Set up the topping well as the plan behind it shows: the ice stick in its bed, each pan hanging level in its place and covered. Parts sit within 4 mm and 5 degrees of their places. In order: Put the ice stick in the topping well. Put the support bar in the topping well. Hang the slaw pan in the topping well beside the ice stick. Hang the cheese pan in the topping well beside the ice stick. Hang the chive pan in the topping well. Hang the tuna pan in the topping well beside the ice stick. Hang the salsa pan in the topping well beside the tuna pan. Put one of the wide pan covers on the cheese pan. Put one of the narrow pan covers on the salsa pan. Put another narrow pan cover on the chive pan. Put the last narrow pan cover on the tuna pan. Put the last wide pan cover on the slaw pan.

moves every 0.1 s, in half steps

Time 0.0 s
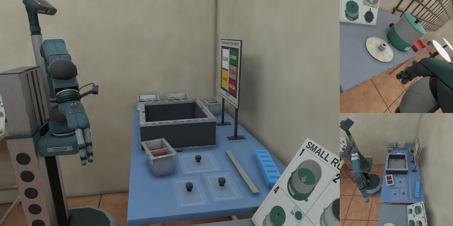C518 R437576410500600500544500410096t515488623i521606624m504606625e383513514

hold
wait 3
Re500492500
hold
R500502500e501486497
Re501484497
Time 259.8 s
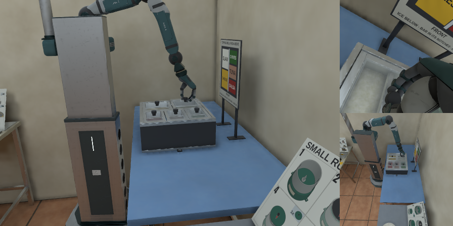C518 R520591603472595510593530478017t516530624i524562625m507563625e474451605

R499512498
R499512498
R500510500
R500508500
hold
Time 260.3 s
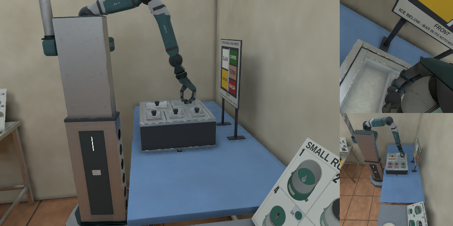C518 R520594603472595510593530478017t516530624i524562625m507562625e475454605

hold
R500500500501500502500t502508499i499496499m500496499
Rt499500500i500500501m500499500
Rt500498500i500502500m500502500
Rt500496500i500505500m500504500
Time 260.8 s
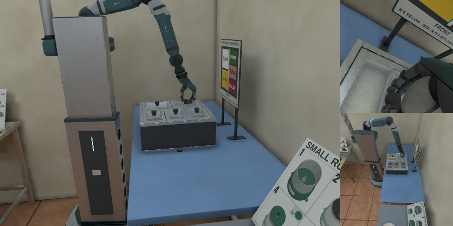C518 R520594603471595510593531478020t515528625i524562625m507564625e475454605

Rt500490499i500513499m500511499
Rt500490500i500515500m500513500
Rt500494500i500515500m500513500
Ri500512500m500510500
Ri501510501m500507501
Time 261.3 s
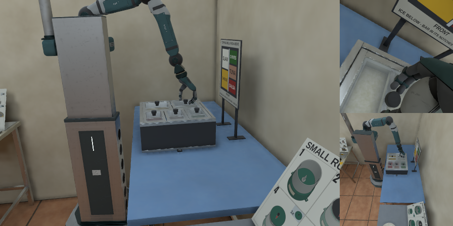C518 R520594603471595510593530478041t515519624i523574624m506576624e475453605

hold
R500496500
R500480500m500504502
R496460501t500490500i501516500m500510501
R488442502i500507500m500506500
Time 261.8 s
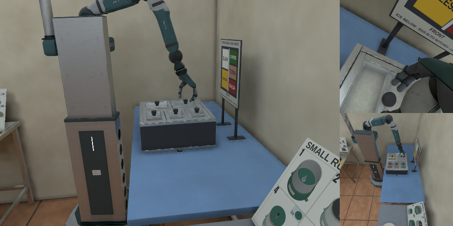C518 R519588603471595510593531478056t515515625i524587626m507584626e474449605

R472436505i500502500m500503500
R456440506i499495500
R446446509t500499500m500499500
R444448508
R450454508
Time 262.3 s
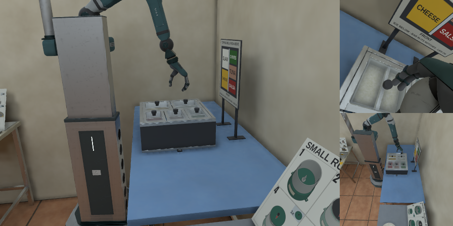C518 R507572605472595510593530478060t515509624i524584625m507585626e466432606

R462464506
R476478504
hold
R498498501
hold
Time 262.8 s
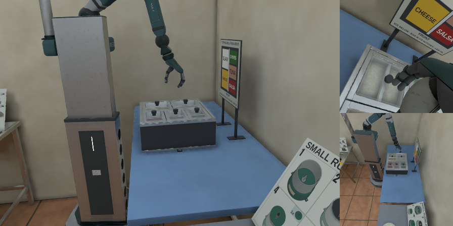C518 R502568605471595510593531478060t515509624i523584625m507585626e462426607

hold
hold
hold
hold
hold
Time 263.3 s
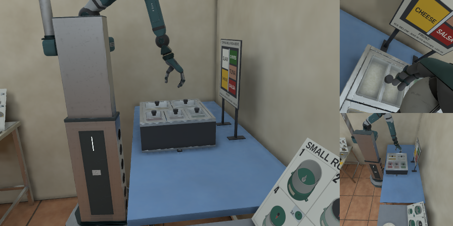C518 R502568605471595510593531478060t515509624i523584625m507585626e462426607

hold
hold
hold
hold
hold
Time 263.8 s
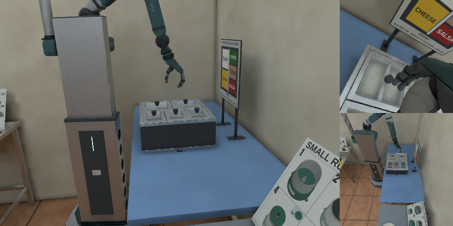C518 R502568605471595510593531478060t515509624i523584625m507585626e462426607

done
